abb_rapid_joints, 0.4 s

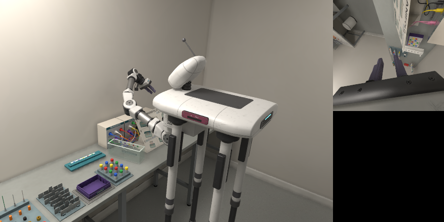R joints -5 101 65 58 51 94 13, 720 -378 425, -39 -61 -68, 86 1 -50, 29. Torso joints 673. Base. Camera -481 1054 966, 55 -75 -35, -79 -61 6
MoveAbsJ [-5.2,101.2,65.2,57.7,50.6,94.1,12.6], vmax, fine, tool0;
g_MoveTo 28.8;
Set_torso [672.5];
Set_base [0.0,0.0,0.0];

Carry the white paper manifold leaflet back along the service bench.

MoveAbsJ [-4.9,101.8,64.9,57.2,50.3,94.5,12.3], vmax, fine, tool0;
Set_base [0.0,-0.1,0.0];
